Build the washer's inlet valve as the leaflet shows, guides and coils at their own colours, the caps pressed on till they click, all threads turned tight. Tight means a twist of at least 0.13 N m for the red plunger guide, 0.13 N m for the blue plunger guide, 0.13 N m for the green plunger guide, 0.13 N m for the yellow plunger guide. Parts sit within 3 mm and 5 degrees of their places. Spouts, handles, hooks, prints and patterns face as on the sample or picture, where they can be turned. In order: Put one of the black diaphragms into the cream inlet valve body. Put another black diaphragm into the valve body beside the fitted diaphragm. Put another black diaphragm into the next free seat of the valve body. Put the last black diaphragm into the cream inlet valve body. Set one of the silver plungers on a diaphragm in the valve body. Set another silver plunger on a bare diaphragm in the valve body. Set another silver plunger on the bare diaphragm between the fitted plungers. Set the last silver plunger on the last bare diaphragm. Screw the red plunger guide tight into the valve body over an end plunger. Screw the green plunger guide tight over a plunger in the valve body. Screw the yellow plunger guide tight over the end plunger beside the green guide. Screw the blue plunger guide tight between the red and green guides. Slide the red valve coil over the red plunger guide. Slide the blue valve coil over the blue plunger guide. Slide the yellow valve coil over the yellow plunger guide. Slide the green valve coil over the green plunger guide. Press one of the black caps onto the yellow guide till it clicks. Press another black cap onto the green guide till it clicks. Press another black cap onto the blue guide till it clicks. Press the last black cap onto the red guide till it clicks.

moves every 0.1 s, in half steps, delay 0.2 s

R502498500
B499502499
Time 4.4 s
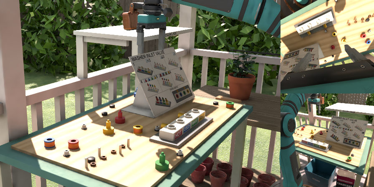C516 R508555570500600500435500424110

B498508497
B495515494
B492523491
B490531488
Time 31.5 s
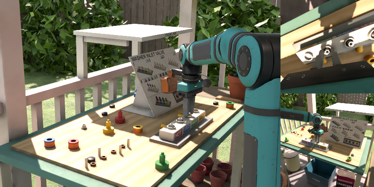C516 R547616575500600500436500424024

hold
R496478498
R488462497
R460452493
R429458490500500500509
R399470488
R385484489
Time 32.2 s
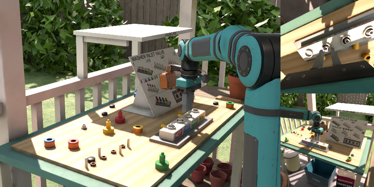C516 R544611574500600500436500424024

R379496486
R379498486
R379500486
R379500486
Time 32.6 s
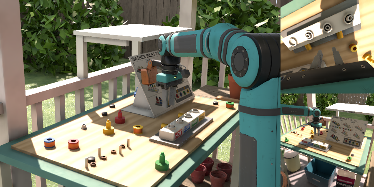C516 R524608573500600500436500424033

R379502486
R379502486
R379502486
R379504488
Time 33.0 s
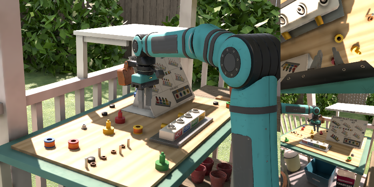C516 R501608570500600500436500424033

R381504488
R381506488
R381508486
R381514486
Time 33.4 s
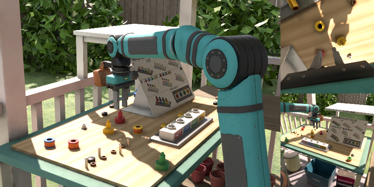C516 R475609568500600500436500424033

R389522487
R400530490
R432538492
R462538495
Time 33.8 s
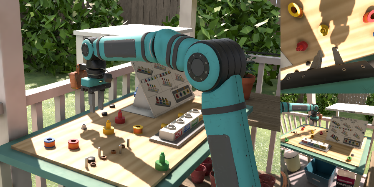C516 R456612566500600500436500424033

R488526497
hold
hold
hold
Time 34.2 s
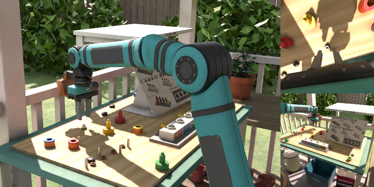C516 R446619566500600500435500424033

hold
hold
R504496500
hold
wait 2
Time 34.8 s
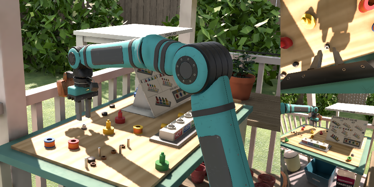C516 R446619566500600500436500424033

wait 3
R502514498
R502530500
R502538500
R502534500
R502520498
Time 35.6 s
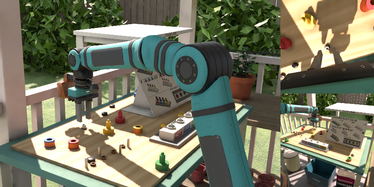C516 R446622566500600500436500424033

R502510498
hold
hold
R502496498500500500478
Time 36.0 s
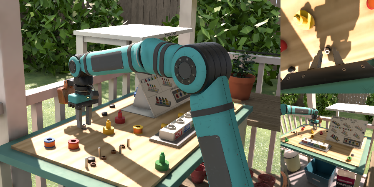C516 R446627566500600500436500424033

hold
hold
R502498500500500500497
hold
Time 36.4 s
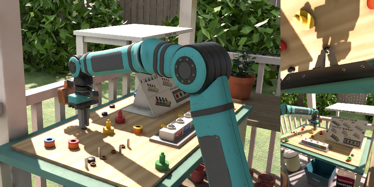C516 R446627566500600500436500424013

R502498500500500500497
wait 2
R504482498
R510466499
R538456501500502500500
R570460504500506500500
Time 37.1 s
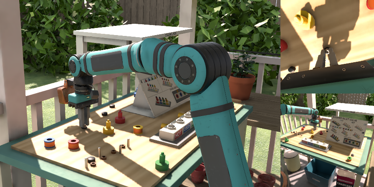C516 R447625566500600500436500424013

R602468508500508500500
R618476510500510500500
R623482512500510500500
R623486512500508500500
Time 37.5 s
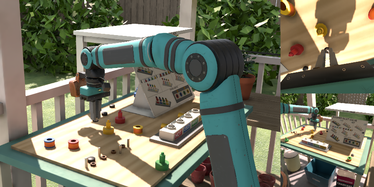C516 R460619567500600500433500426013

R623486516500506500500
R623484518500506498500
R623482520
R623480522500504498500
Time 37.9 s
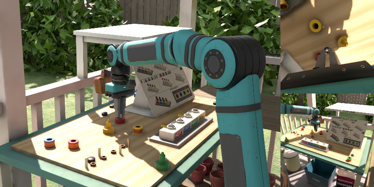C516 R486616570499600500429499430013

R622480524
R620480528
R618478530500498498500
R618476532500496498500
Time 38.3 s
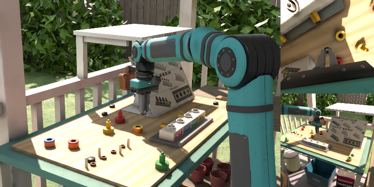C516 R506614574500600499427499431013

R618476534500494500500
R618476534502492500500
R617476536502490498500
R615474537500490498500
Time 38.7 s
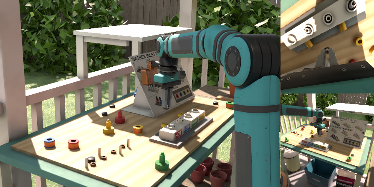C516 R531609581499600499430499429013

R607478537500490498500
R596486534500492500500
R568498522500494498500
R539510511500496498500
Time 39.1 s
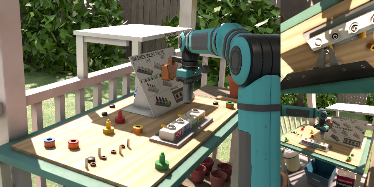C516 R549606588500600500434499425013

R514510503
hold
hold
hold
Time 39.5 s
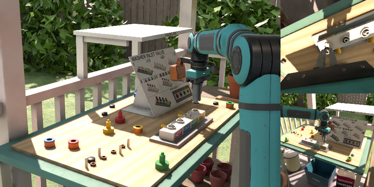C516 R557607590500600499436500423013

hold
hold
R496498496
hold
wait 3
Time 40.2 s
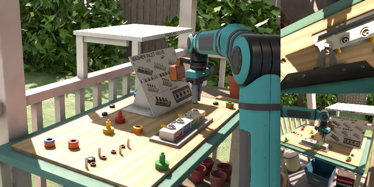C516 R556607590500600500436500423013

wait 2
R500514496
R500528496
R500534496
R500526496
R498520496
R498516498
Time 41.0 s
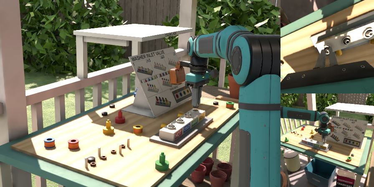C516 R556612590500600500436500423013

R498512498
R500508498
hold
R500500498
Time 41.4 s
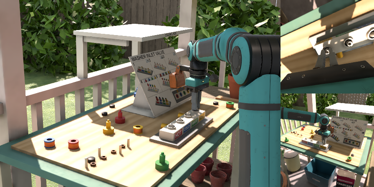C516 R556616590500600500436500423013

hold
hold
R498498498500500500511
hold
hold
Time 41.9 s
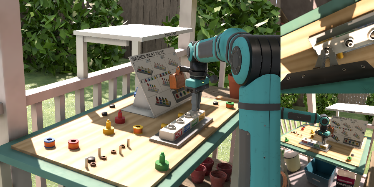C516 R556616590500600500436500423013

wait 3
R498478496
R491460489
R469450467
R444456443
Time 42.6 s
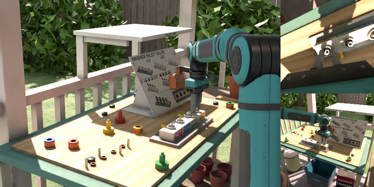C516 R556616590500600499436500423024

R424470424
R415484415
R411494412
R411498410
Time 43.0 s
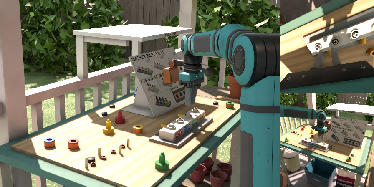C516 R547608581500600500436500423024

R411498410
R409498410
R409500410
R409500410
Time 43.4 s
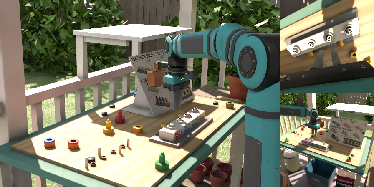C516 R531608565501600500436500423024

R411502410
R411502412
R411504412
R411506412
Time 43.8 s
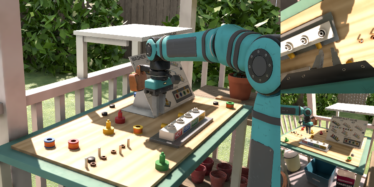C516 R514608549501600500436500423024

R415514415
R422522423
R444532445500500502500
R468538469
